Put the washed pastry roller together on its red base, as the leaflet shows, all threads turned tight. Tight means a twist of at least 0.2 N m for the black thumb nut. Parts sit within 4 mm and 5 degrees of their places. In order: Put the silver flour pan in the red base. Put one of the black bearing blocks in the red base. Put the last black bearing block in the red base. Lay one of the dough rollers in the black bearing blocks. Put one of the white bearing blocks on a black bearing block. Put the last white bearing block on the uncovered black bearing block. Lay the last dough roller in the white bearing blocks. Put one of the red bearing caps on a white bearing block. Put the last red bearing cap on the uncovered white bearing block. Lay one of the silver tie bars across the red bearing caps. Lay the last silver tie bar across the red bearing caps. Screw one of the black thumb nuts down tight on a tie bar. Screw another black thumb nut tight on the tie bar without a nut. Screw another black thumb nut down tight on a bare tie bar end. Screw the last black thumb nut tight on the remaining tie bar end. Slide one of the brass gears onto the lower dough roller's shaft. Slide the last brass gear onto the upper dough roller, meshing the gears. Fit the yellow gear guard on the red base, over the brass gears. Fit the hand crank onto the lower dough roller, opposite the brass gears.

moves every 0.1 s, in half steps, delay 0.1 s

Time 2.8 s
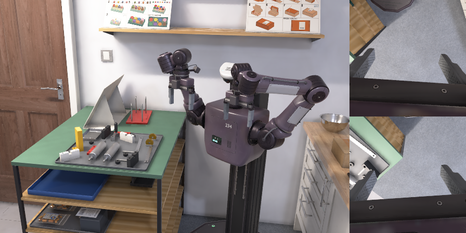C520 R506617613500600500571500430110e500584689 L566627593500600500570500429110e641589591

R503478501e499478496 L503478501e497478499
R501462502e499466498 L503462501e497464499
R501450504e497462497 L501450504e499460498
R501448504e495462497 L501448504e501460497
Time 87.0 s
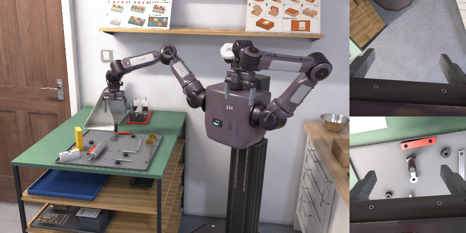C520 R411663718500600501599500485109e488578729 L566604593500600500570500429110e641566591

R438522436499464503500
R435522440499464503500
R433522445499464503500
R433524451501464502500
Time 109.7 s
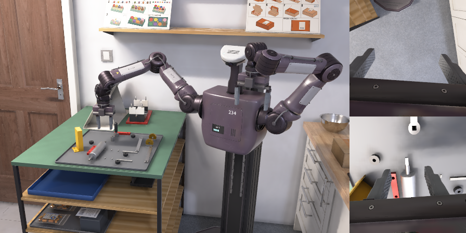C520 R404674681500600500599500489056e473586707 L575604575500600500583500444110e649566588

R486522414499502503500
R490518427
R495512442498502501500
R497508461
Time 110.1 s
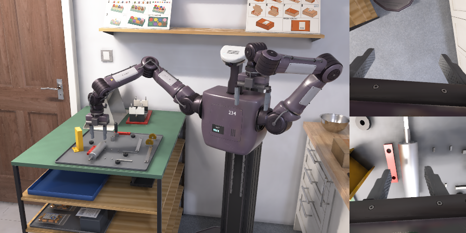C520 R400679661500600500599500487056e464590698 L575604575500600500583500444110e649566588

R501504477
hold
R504498499
hold
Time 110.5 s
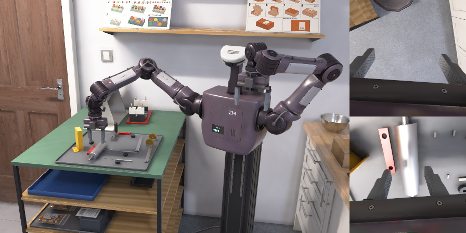C520 R400681655500600500599500486056e462591694 L575604575500600500583500444110e649566588

hold
R504510499500500500491
R504526499
R504540499
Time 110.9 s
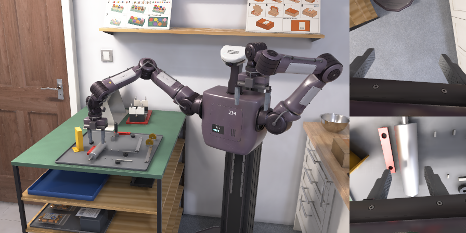C520 R400682655500600500599500486056e461592695 L575604575500600500583500444110e649566588

R504546499
R503538501
R503524501501500502460
R504510501501498502460
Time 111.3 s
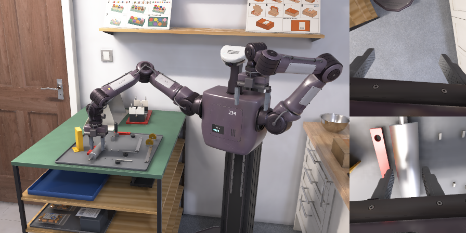C520 R400691655500600500599500486047e459596695 L575604575500600500583500444110e649566588

R502508499500500500490
R502508499499500498490
R502508499500500500490
hold
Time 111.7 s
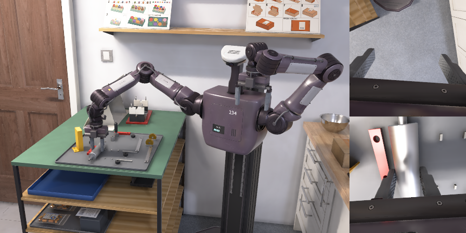C520 R400692655500600500599500486039e458597695 L575604575500600500583500444110e649566588

hold
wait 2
R503496501
R503482501
R503454508500498500500
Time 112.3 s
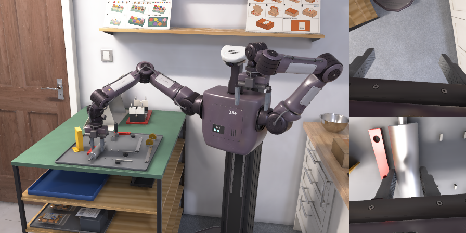C520 R400692655500600500599500486039e459596695 L575605575500600500583500444110e649566588

R506428517e521462499
R511414539
R517418562500498500500
R519432580
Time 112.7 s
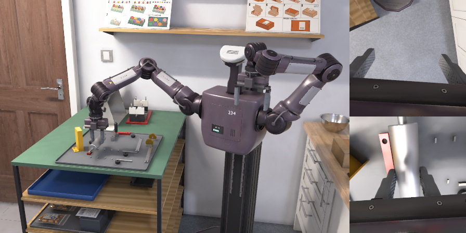C520 R400680659500600500599500487039e464590697 L575604575500600500583500444110e650566588

R518444591500498500500
R519454595
R524460597502498499500
R529464598502496499500
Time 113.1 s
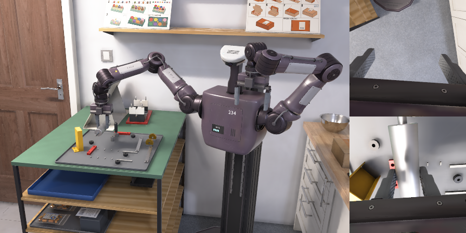C520 R404668678500600499599500489039e474584706 L575604575500600500583500444110e649566588

R529466600e547478520
R532470601e546480516
R532472601501498502500e541484516
R533474599e538486513
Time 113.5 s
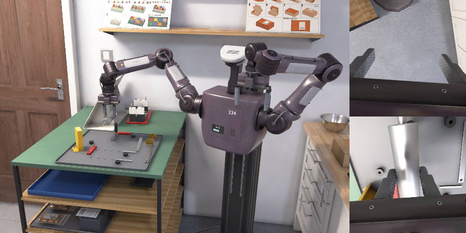C520 R410661701500600500600500491039e484580711 L575604575500600500583500444110e649566587

R535476598e532486508
R538480599502498499500
R538482599
R538482599
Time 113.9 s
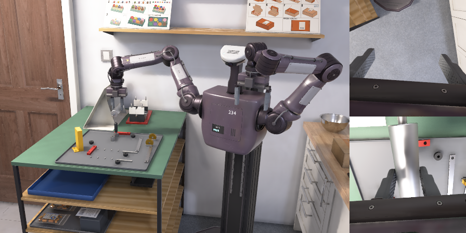C520 R417657723500600500600500493039e493577714 L575604575500600500583500444110e649566587

R540484599500498500500
R541486598
R544488599
R542492593
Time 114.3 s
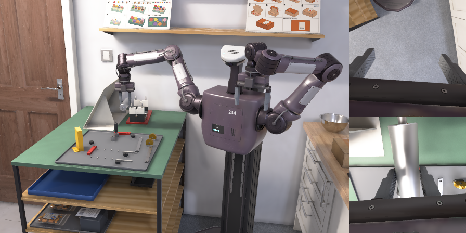C520 R425655745500600499600500494039e496577715 L575604575500600500583500444110e649566587

R541498585501498502500
R536502570
R529502556
R522502535502500499500
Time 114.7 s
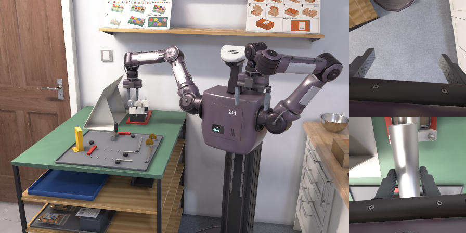C520 R433656764499600499600501495039e497578718 L575604575500600500583500444110e649566587

R515502518
hold
R504496501
hold
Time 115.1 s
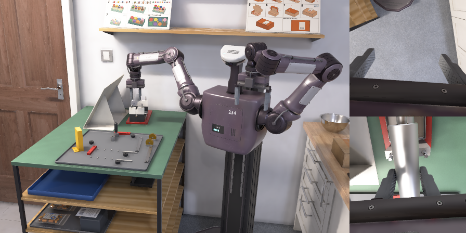C520 R436657770500600500600500495039e496579719 L575604575500600500583500444110e649566587

hold
R503494509
R504496524
R506498542
R505500559
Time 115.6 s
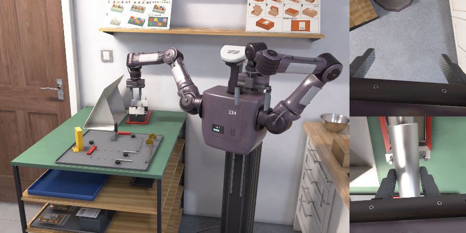C520 R436657772500600500600500495039e495580719 L575604575500600500583500444110e649566587

R506502568
R508504567
R508504561
R507506552
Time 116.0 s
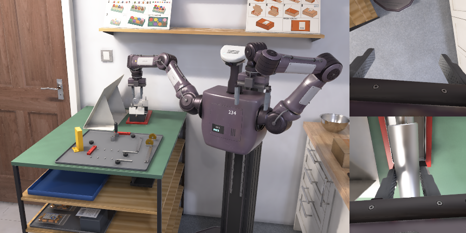C520 R437659788500600499600500495039e484591722 L575604575500600500583500444110e649566587

R505510534
R504514518
R504516505
R504518501
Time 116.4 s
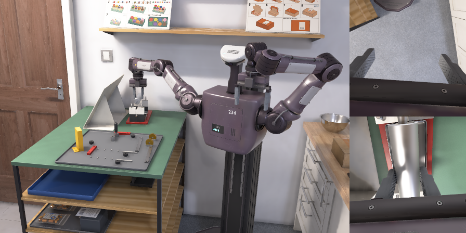C520 R437662795500600500600500495039e482596723 L575604575500600500583500444110e649566587

R504518499
R504516499
R503518497
R503522497
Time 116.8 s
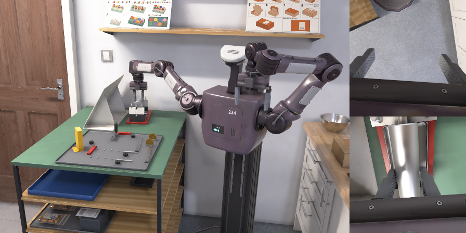C520 R438667795500600500600500495039e483598725 L575604575500600500583500444110e649566587

R503518497
R504510499
R502502499
hold
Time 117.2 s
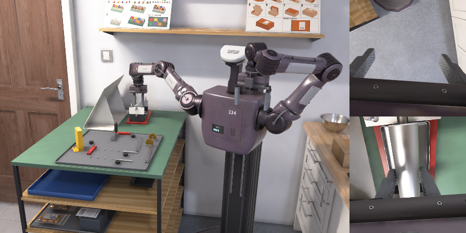C520 R438672795500600500600500495039e484599726 L575604575500600500583500444110e649566587

hold
hold
R502498499500498500512
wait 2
R503500497
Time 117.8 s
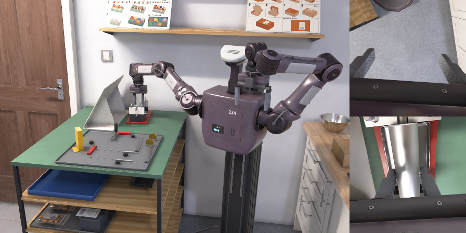C520 R437672795500600500600500496046e483599726 L575604575500600500583500444110e649566587

R503494497
R502480499
R501464497
R501454489
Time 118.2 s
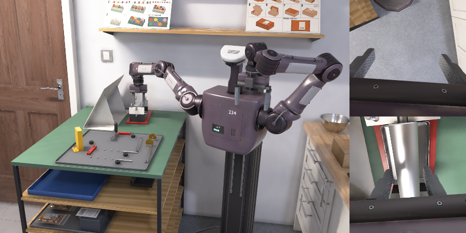C520 R438671795500600500600500496051e483599726 L575604575500600500583500444110e649566587

R499450477500494500500
R494448458500486500500
R487454437498478501500
R481462413498472501500
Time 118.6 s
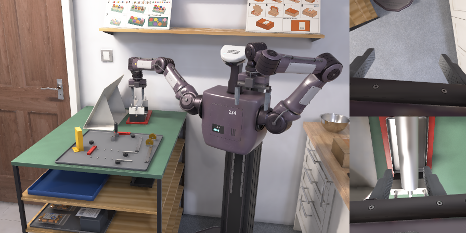C520 R436660790500600500600500501051e484591721 L575604575500600500583500444110e649566587

R477474400500468500540
R476484396500468500540
R475492394498470501540
R474498397498470501540
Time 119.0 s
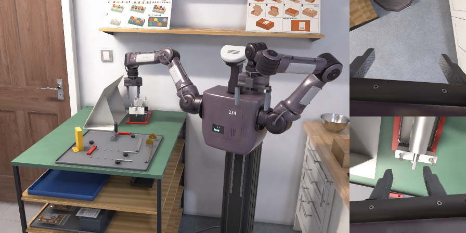C520 R431654769500600501597500525051e491578715 L575604575500600500583500444110e649566587

R474504397500470500540e515484489
R472508398500470500540e509496501
R472510398498470501534e499506511
R470514398497470499500e493512511
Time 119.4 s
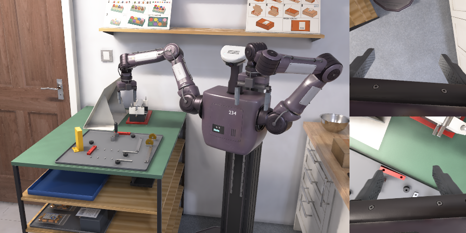C520 R425655746500600501589500546090e496574712 L575604575500600500583500444110e649566587

R468516399498470501500
R466518400498468501500e477512499
R467518401500468500500e466518501
R465520402500468500500
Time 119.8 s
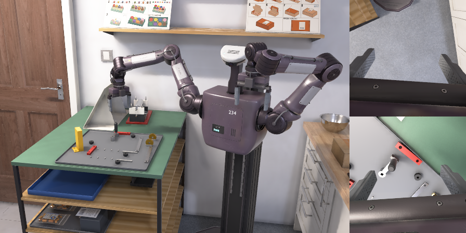C520 R417659723500600500575500566110e493576713 L575604575500600500583500444110e649566587

R463524403498466501500
R462526405498466501500
R460528406498468501500
R460530408500468500500
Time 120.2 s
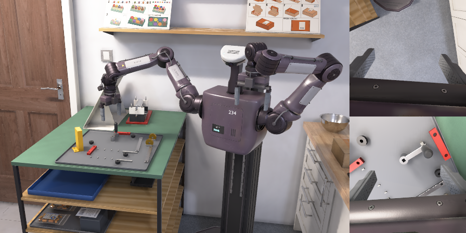C520 R408664701500600500555500583110e483579710 L575604575500600500583500444110e649566587

R459534410500466500500
R459536410499466503500
R460538414499468503500
R464538424498472501500
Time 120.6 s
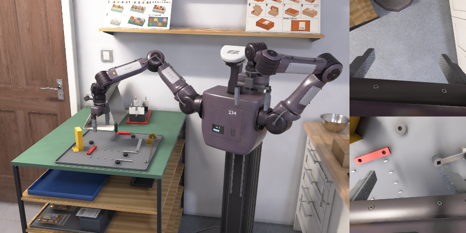C520 R398674678500600500529500596110e468584697 L575604575500600500583500444110e649566588

R470536436498476501500
R478530453499484503500
R485522467499490503500
R491514480
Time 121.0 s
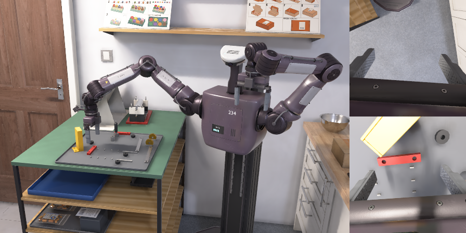C520 R392681665500600500514500599110e462588690 L575604575500600500583500444110e649566588

R498506488500500500500
R501502496
R502498499
hold
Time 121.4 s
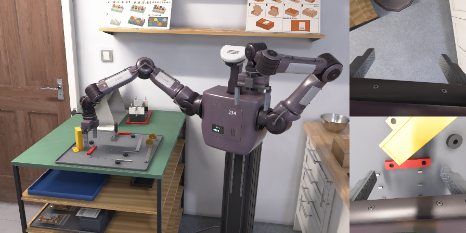C520 R390683662500600500513500599110e460589687 L575604575500600500583500444110e649566588

hold
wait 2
R503496503
hold
hold
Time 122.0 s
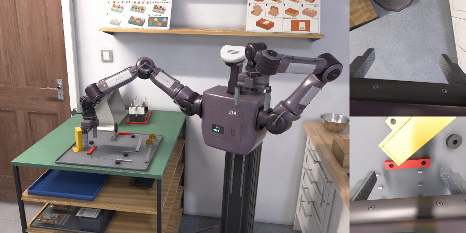C520 R390683662500600500513500599110e460589687 L575604575500600500583500444110e649566588

hold
R504504499
R506514498
R506528500
R504538501
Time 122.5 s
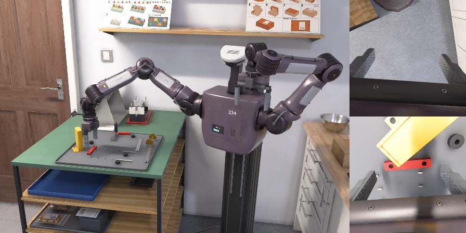C520 R390686662500600500513500599110e460590688 L575604575500600500583500444110e649566588

R503538501
R502532499
R504522499
R504512499499500503460
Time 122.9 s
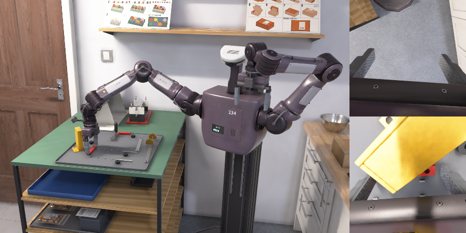C520 R390694662500600500513500599110e457594688 L575604575500600500583500444110e649566588

R503506501499500503460
R503502501500500500460
R503500501
hold
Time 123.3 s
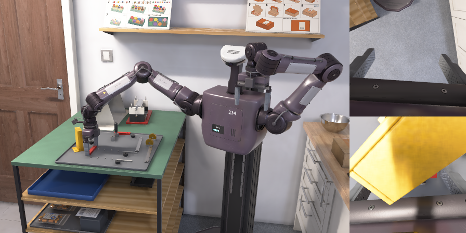C520 R390696662500600500513500599108e457595689 L575604575500600500583500444110e649566588

R504498501500500500460
R504498501500500500490
R503498501500500500490
R503498501500500500490
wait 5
R503488501
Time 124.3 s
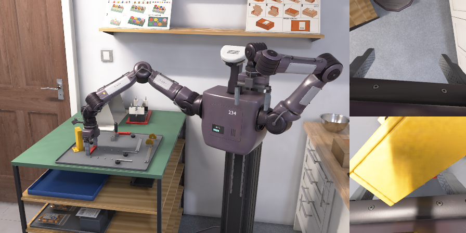C520 R390696662500600500513500599095e457595689 L575604575500600500583500444110e649566588

R503476501
R505466503500504500500
R506456506500510500500
R514442523500518500500
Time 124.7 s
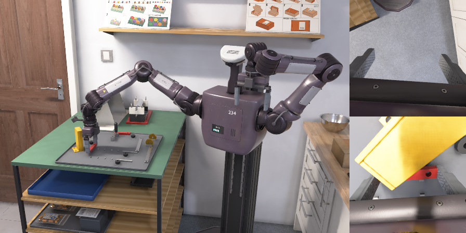C520 R391692662500600500514500599095e458593689 L575604575500600500583500444110e649566588

R524430540500528500500
R532426559500534500500
R538432574500536500500
R543442583500536500500
